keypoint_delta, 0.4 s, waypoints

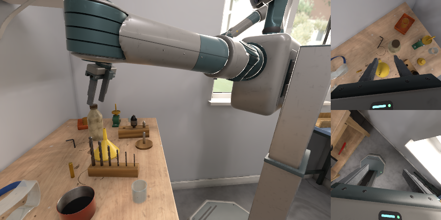R 396 82 1072, 0 100 0, 74 0 67, 128. L -310 176 656, -33 94 10, 30 0 96, 60. Base. Camera 407, 1 30 95, 100 -4 0

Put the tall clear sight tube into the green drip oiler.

R500500500500500500500500500 L594532372524507493521507494 B500500500
